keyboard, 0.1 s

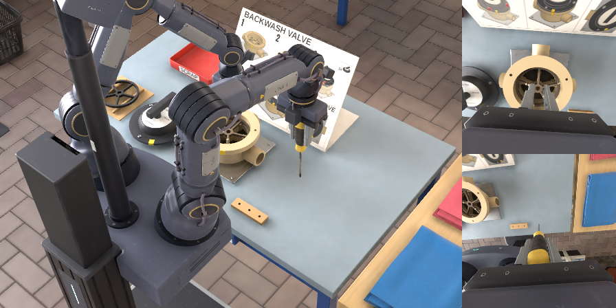R 105 1195 1169, 0 100 0, 77 0 -64, 29. L -63 1396 1482, 0 100 0, 76 0 -65, 18. Base. Camera 1540, -4 73 68, 100 5 0

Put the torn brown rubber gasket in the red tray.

R> x29 L> a1 f9
